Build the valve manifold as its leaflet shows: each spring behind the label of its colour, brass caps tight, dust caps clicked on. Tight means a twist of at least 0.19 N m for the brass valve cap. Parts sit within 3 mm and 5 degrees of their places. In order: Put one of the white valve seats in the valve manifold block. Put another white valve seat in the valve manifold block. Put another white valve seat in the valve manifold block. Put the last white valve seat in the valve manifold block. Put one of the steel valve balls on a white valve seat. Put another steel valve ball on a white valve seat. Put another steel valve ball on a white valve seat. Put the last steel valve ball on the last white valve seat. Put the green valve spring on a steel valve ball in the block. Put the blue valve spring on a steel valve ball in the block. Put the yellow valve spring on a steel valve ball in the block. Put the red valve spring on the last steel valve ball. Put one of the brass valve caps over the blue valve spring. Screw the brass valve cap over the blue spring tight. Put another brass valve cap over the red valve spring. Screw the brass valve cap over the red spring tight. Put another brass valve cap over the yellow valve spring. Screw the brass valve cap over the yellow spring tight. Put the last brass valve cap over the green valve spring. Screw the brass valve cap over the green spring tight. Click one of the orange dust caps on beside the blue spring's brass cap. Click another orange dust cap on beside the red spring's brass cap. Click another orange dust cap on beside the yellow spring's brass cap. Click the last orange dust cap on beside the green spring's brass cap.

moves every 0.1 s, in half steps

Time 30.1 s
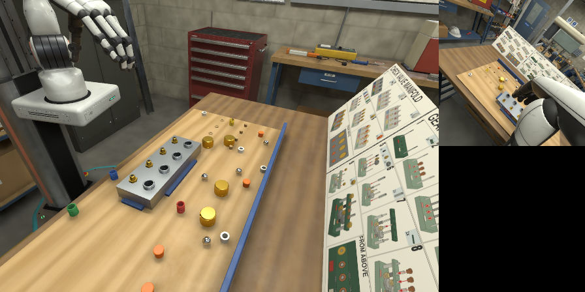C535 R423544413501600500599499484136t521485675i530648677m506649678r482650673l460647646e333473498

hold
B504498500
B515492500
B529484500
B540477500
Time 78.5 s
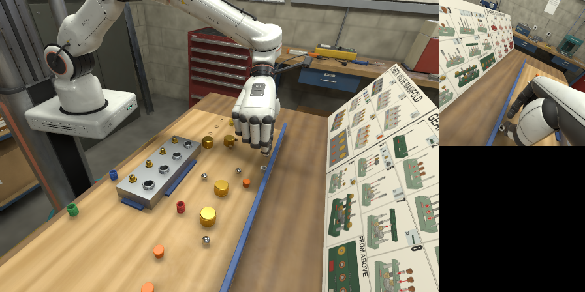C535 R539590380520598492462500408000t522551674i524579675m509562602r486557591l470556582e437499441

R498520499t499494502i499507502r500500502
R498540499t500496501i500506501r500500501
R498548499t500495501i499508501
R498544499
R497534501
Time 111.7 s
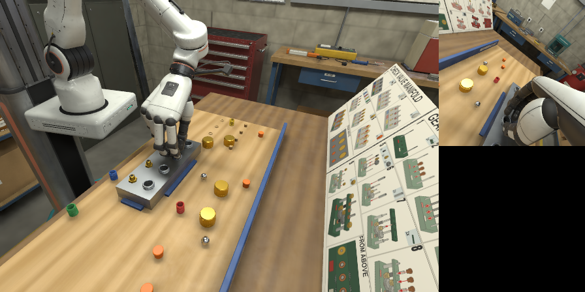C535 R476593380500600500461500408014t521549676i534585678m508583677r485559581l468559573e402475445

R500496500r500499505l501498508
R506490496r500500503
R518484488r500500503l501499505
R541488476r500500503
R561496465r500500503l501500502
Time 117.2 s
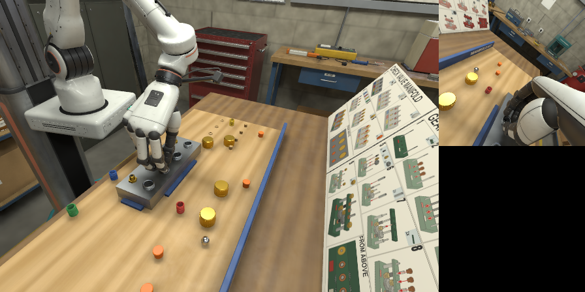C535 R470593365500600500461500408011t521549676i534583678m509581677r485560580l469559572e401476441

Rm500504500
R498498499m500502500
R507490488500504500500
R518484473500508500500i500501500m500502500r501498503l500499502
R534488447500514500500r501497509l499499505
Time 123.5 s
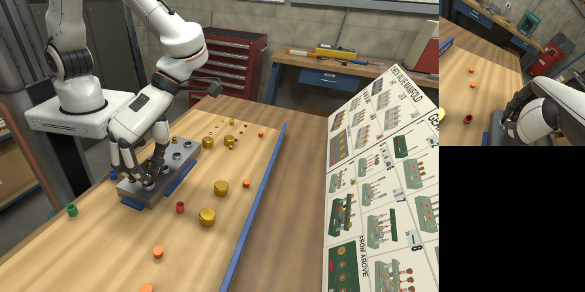C535 R464590351500600499427500432006t522551676i534578678m508580677r485560579l469560572e409481432

R499500502502500501500
R500500500502500501500
hold
R497500497
R496504494
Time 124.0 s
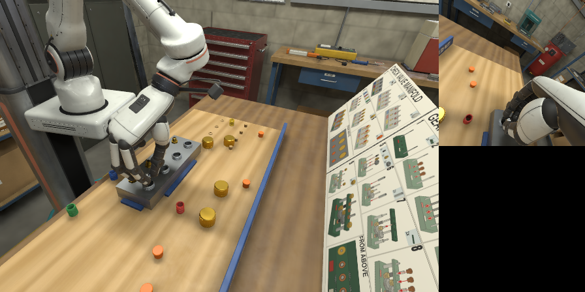C535 R464590351500600500427500432006t522551676i534578678m508580677r485560579l469560572e409481431

R497506497
R498508499
R497508501
R497508501t500509498m500496499r500501500
Rt500504499i499498499m500498499
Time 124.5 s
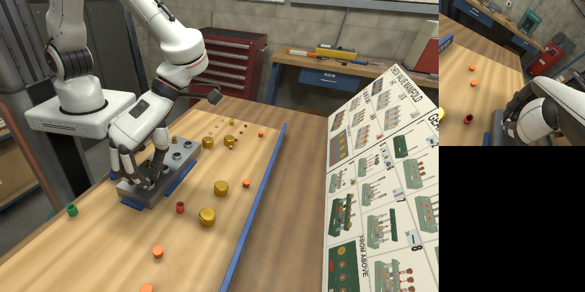C535 R464593350500600500427500432006t522551676i534578678m508580678r486560580l469560572e410482430

R499502502t500499500i500501500m500501500r500500499
Rt500499500r500499500
Rt500498500i500502500m500502500
Rt500497500i500503500m500503500
Rt500496500i500506500m500505500r500500501l500499501
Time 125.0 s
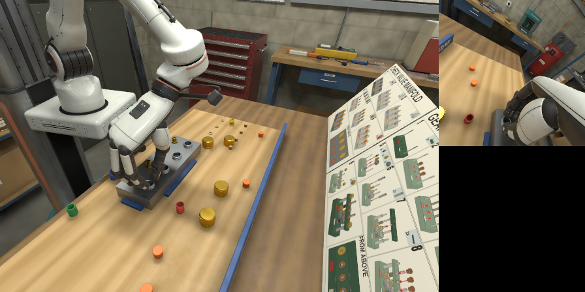C535 R464593350500600500427500432012t521548676i534581678m508583677r486560580l469560572e410482430

Rt500498500i500506500r500499502l500499502
R497498501r500497504l500500504
R488486497500496500500m500501500r500498508l502497507
R473472493500490500500t500499500i500502500m501502500r500499507l501499505
R444470482500480500500t500498500i500503500m501503500l500500504
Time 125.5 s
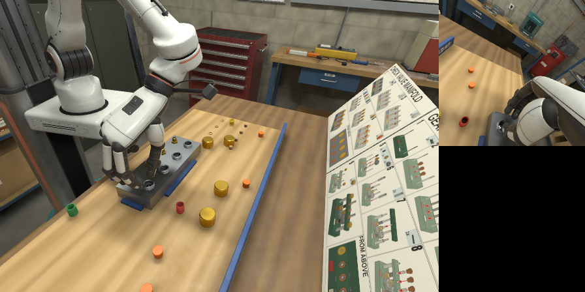C535 R460590349500600500431500428019t521546676i534587678m509587677r486557588l469557580e407480432

R419480476500470500500i500502500r500500503l500500502
R402486469501464498500r500500503l500500502
R401490468498464499500t500499500r500500503l501500502
R401494468498464499500r500500503l501500502
R403496471500466500500
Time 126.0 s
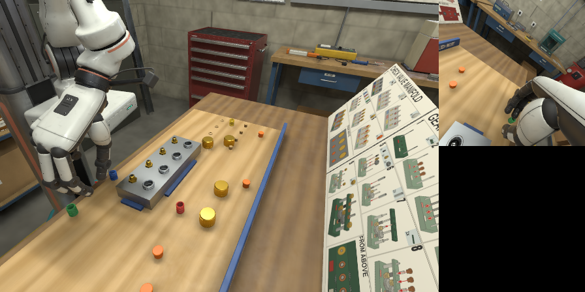C535 R438587341500600501455501410023t521545676i534588678m509589678r486557592l469557583e388473440

R419496476497472501500l500499501
R441498481497480501500r500500501l500499501
R467498490497488501500
R488498497l501499501
hold
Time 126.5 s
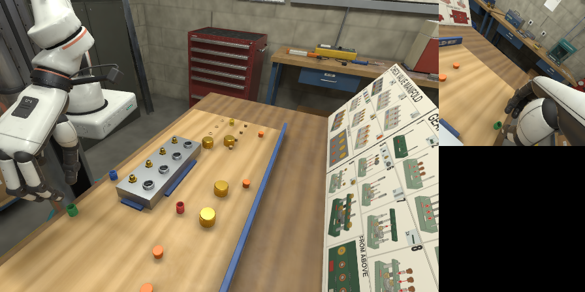C535 R424587336500600500471500404023t521544676i534588678m509589678r486557594l470556584e381471445

hold
hold
hold
R500500500
R500502500
hold
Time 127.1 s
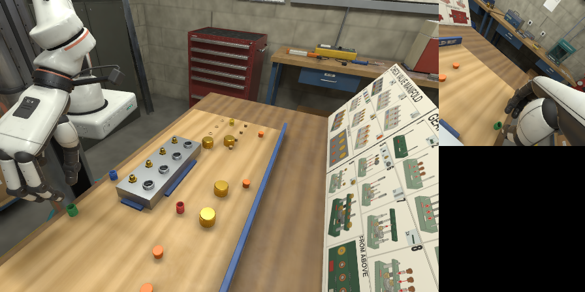C535 R424587336500600500471500404023t521544676i534588678m509589678r486557594l470556585e381471444

hold
hold
R500524500
R500550500
R500562500
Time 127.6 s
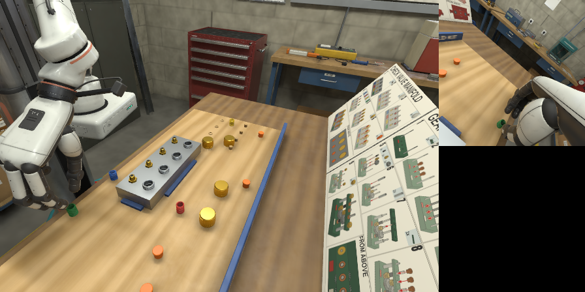C535 R424595336500600500471500404023t521544676i534588678m509589678r486557594l470556585e383472441

R499552502
R498538504
R499522502t500502500i500498500m500498500
R500510500t500504500i500495500m500496500
R499504502500500500500t500504500m500496500
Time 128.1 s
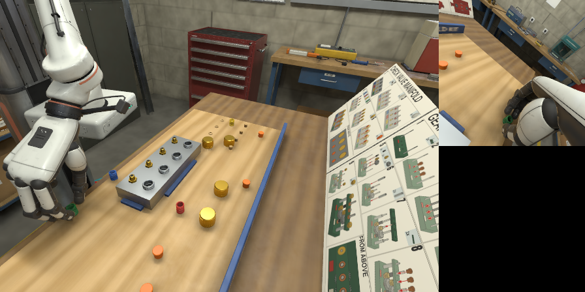C535 R424602335500600500471500404017t521547676i534585678m509586678r486557594l470556585e386473436

Rt500504500i500495500m500495500
Rt500504500i500495500m500495500
Rt500504500i500495500m500495500
Rt500501500i499499500m500499500
Rt501506498i499498499m499498499r500501498l500500498
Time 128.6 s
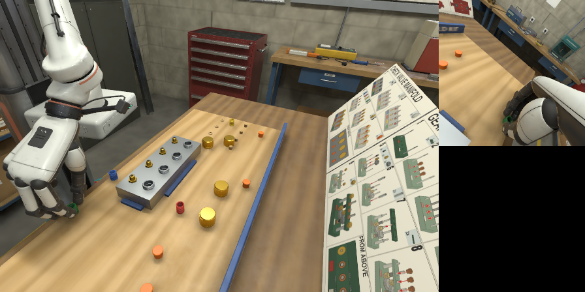C535 R424602336500600500471500404012t521549677i534581679m509582678r486557594l470556585e386473436

Rt501510496i499497498m499497497r500500496l501500496
Rt501511496i499495498m499496497r500500496
R500496500i499494498m500495498r500500496l501501496
R502480501500498500500t500509498r500500496l501501496
R507460503r500500496
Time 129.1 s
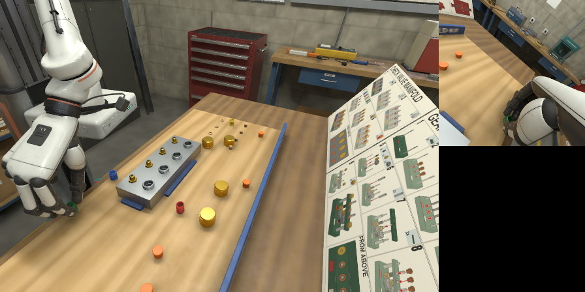C535 R424600336500600500472500404009t522551676i534581678m509582678r486557587l470557578e386473437

R529448513500494500500r500501496l500501497
R554446521500490500500m500495498r500501496l500501497
R575456528500488500500
R584470532502486501500r499501496l500501497
R588482534502486501500
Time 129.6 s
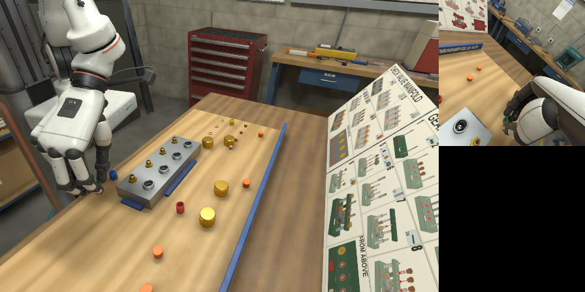C535 R442589342499600500481500402009t521551676i534581678m509582678r486558582l470558574e385472443

R590488534501488498500
R588494534501488498500r500502499l500501499
R582496531501488498500
R565498526503490499500
R543500516503494499500r499502499
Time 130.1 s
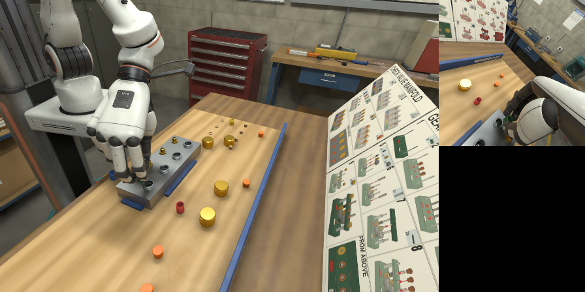C535 R461587350499600500490499401009t521551676i534581678m509582678r486560580l469559573e391473442

R520500509
R505498504501498498500
hold
hold
hold
R500500500
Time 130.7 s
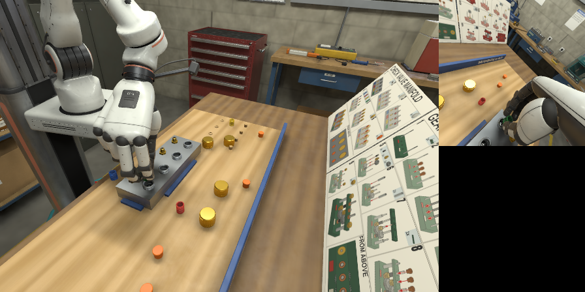C535 R464587351500600500491500400009t521551676i534581678m509582678r485561580l469560572e392473441

R500504500
R498510499
R498516499
R500516500
R500514500
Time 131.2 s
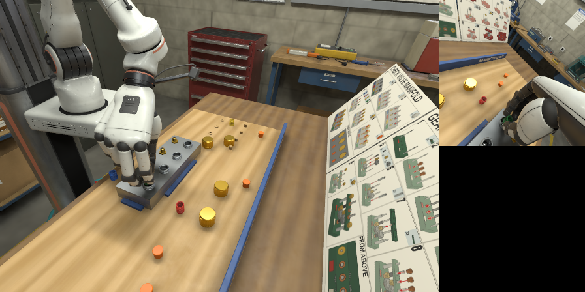C535 R464590350499600500492500400009t521551676i534581678m509582678r485561580l469560572e393474440

R499514502
R497510501
hold
hold
hold
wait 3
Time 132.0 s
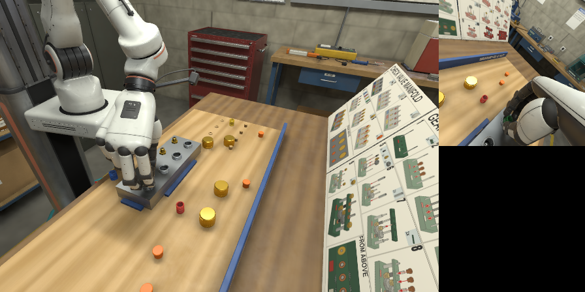C535 R464593350500600500491500400009t521551676i534581678m509582678r485561580l469560572e394474439

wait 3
R499500502500498500500t500507498i499496499m500496498
R499500502500496500500t500502499i500499499m500499499
Rt500499500i500501500m500501500
Rt500499500m500501500
Rt500498500i500502500m500502500
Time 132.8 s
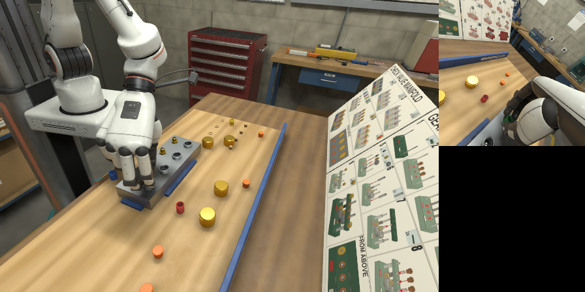C535 R464593350499600500493500400012t521549676i534582678m509583678r485561580l469560572e394474440

Rt500498500i500503500m500503500
Rt500495500i500506500m500505500r500499502l500499502
R497496501t500497500r500500505l500500504
R495482502r500498505l500498505
R489468506r501496506l501497508
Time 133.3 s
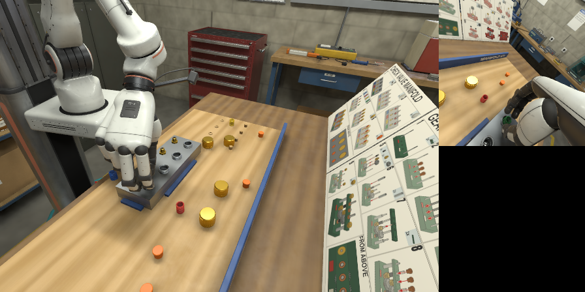C535 R464592350499600500493500400022t521545676i534588678m509588678r485560583l468559575e393473440

R465466520r500497506
R440474533r500498505l501500504
R423484541500502500500l501500502
R421492542r500500503l501500502
R423500543500502500500r500500503
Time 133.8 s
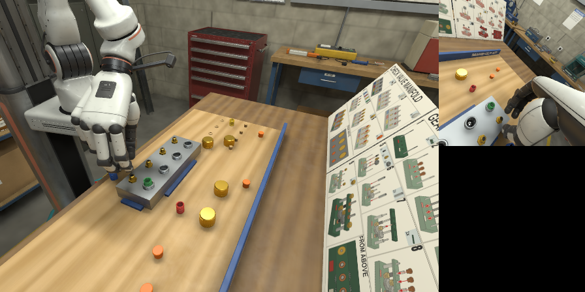C535 R448586359500600500492500400023t521545676i534588678m509589678r486556591l470556583e379470452

R428504541l500499501
R446506529r500501502
R464508517r500501501
R483506508
hold
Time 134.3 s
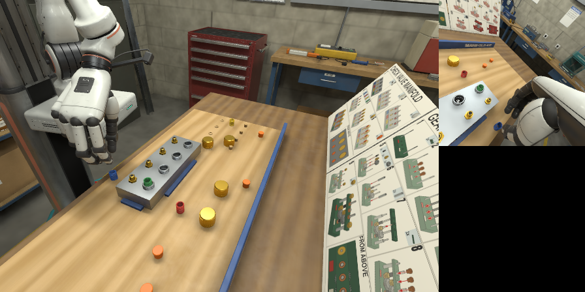C535 R436587365501600499492499400023t521545676i534588678m509589678r486557594l469555584e370470460

hold
hold
R500526500
R500552500
R499564502502502501500
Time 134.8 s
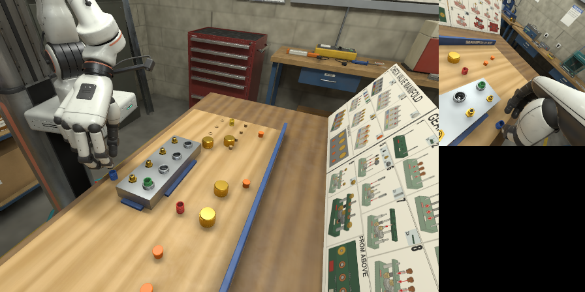C535 R436593365500600500492500400023t521545676i534588678m509589678r486557594l469555584e373470457

R499554502
R499538502
R499524502t500502500i500497500m500497500
R500510500t500504500i500495500m500495500
R500504500
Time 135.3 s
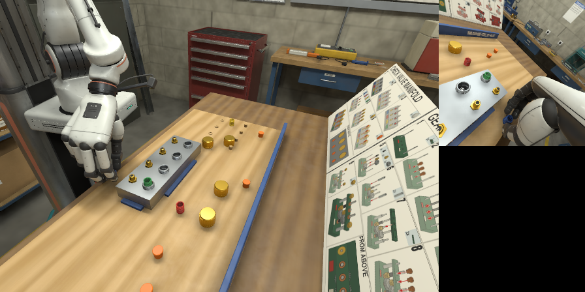C535 R436602365500600500491500400018t521546676i534586678m509586678r486557594l469555584e378470452

Rt500504500i499495500m500495500
Rt500503500i500495500m500495500
Rt500504500i500495500m500495500
Rt500502499i500499499m500499499l501500500
Rt501507498i499498499m500498498r500500497l501501498
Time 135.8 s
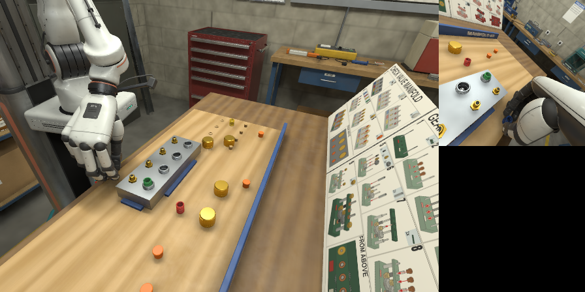C535 R436602365500600500491500400011t521549677i534581679m509581679r486557594l469555584e378470452

Rt501511496i498497498m500497497r500500496l501501496
R499496502i499495498m500496498r500500496
R499478502500498500500t501510497i499494498m499495498r500500496l501501496
R505458504500496500500r500500496l501501497
R526440516500494500500r500500496l501501497
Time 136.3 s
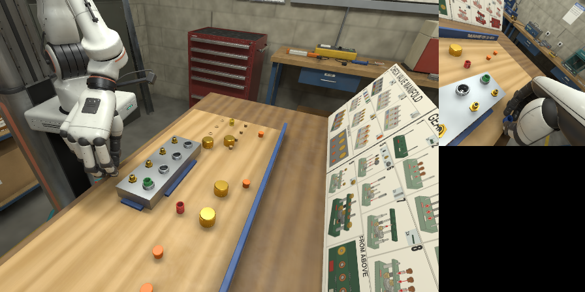C535 R436599365500600500492500400009t522551676i534581678m509582677r486557589l470557579e375470455

R549436528500492500500r500501496l500501497
R568448540500490500500
R577466549502490501500r500501496l500501497
R586482553502490501500
R590492554503490499500r499501497l500501497
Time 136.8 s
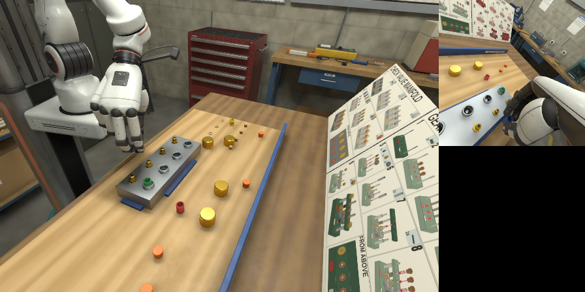C535 R451586375500600499499499400009t522551676i534581678m508581677r486558583l470558575e373470457

R587500555503490499500
R587502555503488499500r499502498
R585502554503488499500
R581504550503490499500
R565508541501492498500r500502499
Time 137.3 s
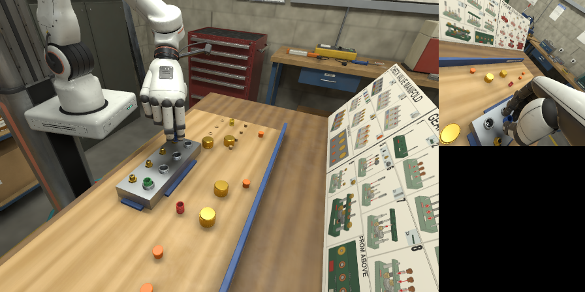C535 R477586391499600499510500400009t522551676i534581678m508581677r485560580l469559572e384470453

R543510527502494496500
R519504512
R506500502
hold
hold
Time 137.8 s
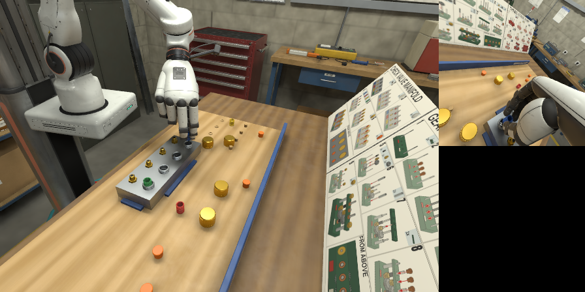C535 R483587395500600500512500401009t522551676i534581678m508581677r486561579l469559572e388471452

hold
hold
hold
R496498500
hold
hold
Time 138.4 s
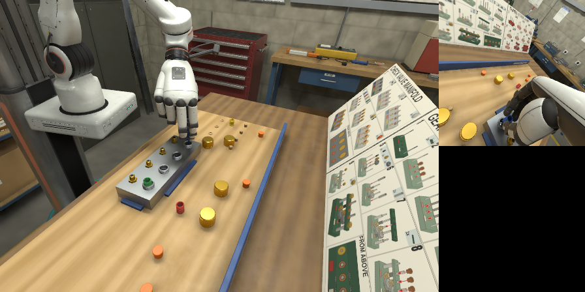C535 R482587395500600500512500401009t522551676i534581678m508581677r486561579l469559572e388471453

R500500500
hold
R498504499
R499510497
R499516497
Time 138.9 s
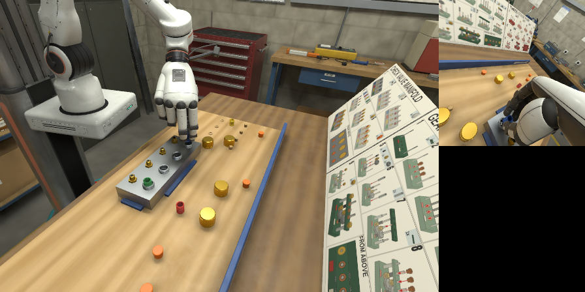C535 R482589395500600500512500401009t522551676i534581678m508581677r486561579l469559572e388471452

R498516499t500509498i498493498
R498514499
R500514500
R500510500
hold
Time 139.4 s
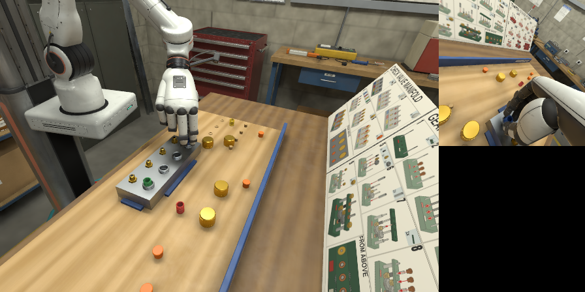C535 R483593395500600500512500401009t521550676i533581678m508581677r486561579l469559572e391472451

hold
Rt501510497i499494498m501497499
hold
Rt501509497i499495498m500497499
R498500499500498500500t500503499i499498499m499498499
R498500499500496500500t500499500i499500500m499500500
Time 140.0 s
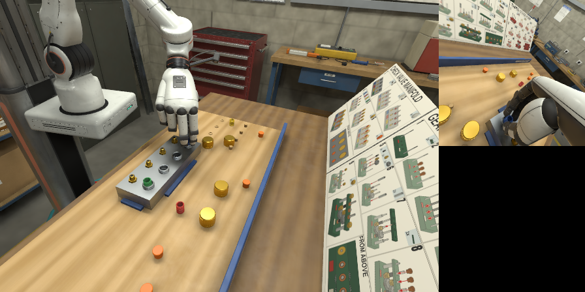C535 R482593395500600500513500401010t521550676i534581678m509581678r486561579l469559572e391472451

Rt500499500i500501500m500501500
Rt500498500i500502500m500502500
Rt500498500i500502500m500503500
Rt500496500i500505500m500505500r500500501l500500501
Ri500506500m500505500r500500504l500499502
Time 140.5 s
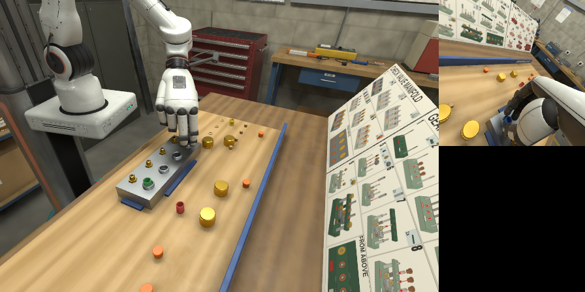C535 R482593394500600500514500401017t520547676i533584678m508585678r486561580l469559572e391471451

R499496502t501498500i500504500r500499506l501497507
R500482504r500495507l501498505
R505464509m501501500r500497508l501498508
R524466534r500500505
R548484566r500501504l501499505
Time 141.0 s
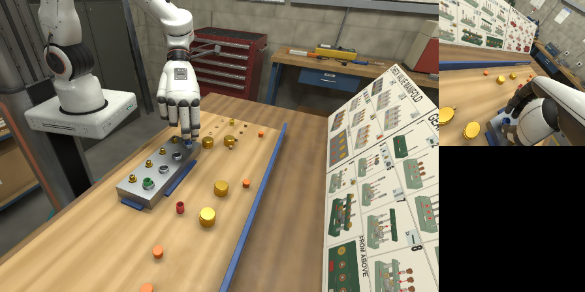C535 R485587398501600500514500401023t521545676i533588678m509589678r486558590l469556582e389471453

R559498584r500500503
R562502588
R562500588502500501500
R562500588502502501500r500499501
R562500588
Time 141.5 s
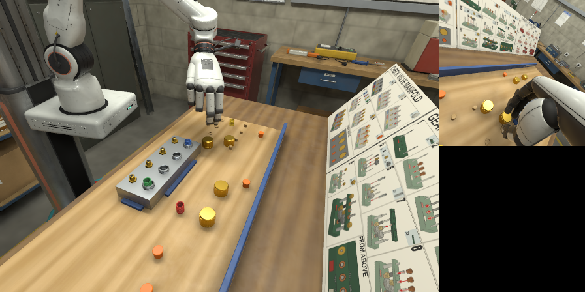C535 R501587421500600499513499401023t521545676i533588678m509589678r486558593l470555584e401474456

R563500586
R563500586
R558500582503500499500
R547500568
R534500547
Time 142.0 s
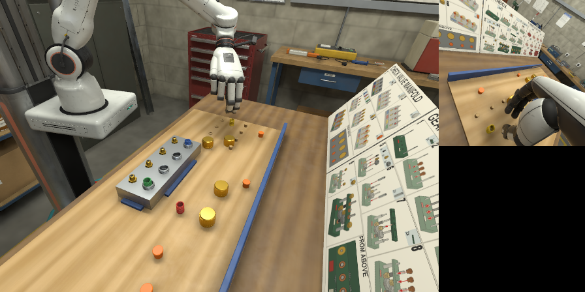C535 R517587444499600499512499401023t521545676i533588678m509589678r486557594l470555584e415480463

R516500522
R504498506
R498496499
hold
hold
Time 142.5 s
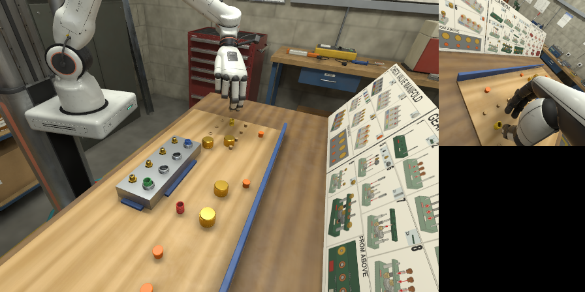C535 R519587447500600500512500401023t521545676i533588678m509589678r486557594l470555584e417481464

hold
hold
hold
R497498497
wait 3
R498524499
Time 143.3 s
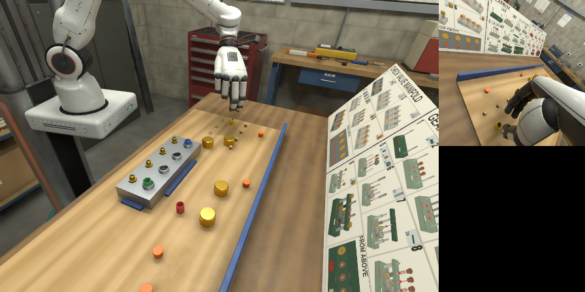C535 R519587447500600500512500401023t521545676i533588678m509589678r486557594l470555584e417481464

R499550497
R497560497
R496554498
R496538500
R497522501t500502500i500497500m500498500
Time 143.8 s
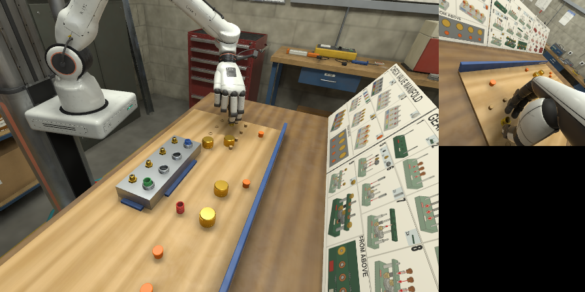C535 R519600446499600500512500401023t521545676i533588678m509589678r486557594l470555584e422485464

R498508499t500504500i500495500m500495500
Ri500495500
Rt500504500i500495500m500495500
Rt500503500i500495500m500495500
Rt500501500i500494500m500495500
